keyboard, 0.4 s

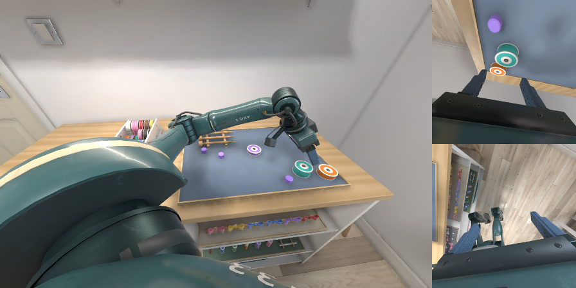R 458 76 -78, 0 100 0, 66 0 -75, 110. L 298 306 358, 58 81 0, -5 3 100, 73. Base. Head 49 37. Camera 1183, 0 60 80, 100 0 0

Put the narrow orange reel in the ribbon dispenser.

L> d53 f10 s6 e15 l7
